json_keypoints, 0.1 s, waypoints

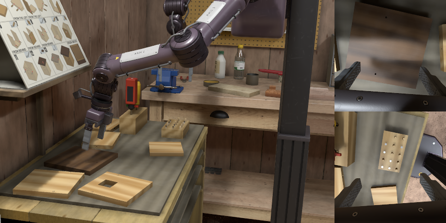R 373 -54 248, -1 0 -100, -94 -34 1, 110. L 544 354 91, 23 -1 -97, 1 -100 1, 110. Base. Camera -109 1699 595, 27 -93 -26, -96 -29 2
{"right": {"points": [373.3, -53.8, 368.5, 433.7, -31.6, 248.1, 311.5, -75.8, 248.8]}, "left": {"points": [516.3, 355.1, 208.2, 544.4, 289.3, 92.0, 543.6, 419.3, 90.9]}, "base": [0.0, 0.0, 0.000]}

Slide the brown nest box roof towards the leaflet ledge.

{"right": {"points": [372.7, -53.6, 368.6, 433.2, -30.8, 248.4, 311.2, -75.6, 248.8]}, "left": {"points": [516.6, 355.1, 200.2, 544.1, 289.8, 83.5, 543.3, 419.8, 83.1]}, "base": [-0.1, 0.1, 0.000]}
